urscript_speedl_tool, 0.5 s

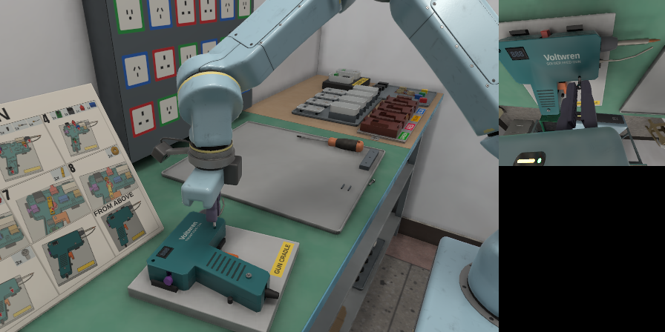R -52 330 479, 0 100 0, 20 0 98, 7. Base. Camera 414, 1 46 89, 100 -1 0

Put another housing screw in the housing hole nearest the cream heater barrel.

speedl(in_tool([-0.001, -0.001, 0.013, 0.00, 0.00, 0.00]), a=5)
rq_move(238)
set_base([0.000, 0.000, 0.000])
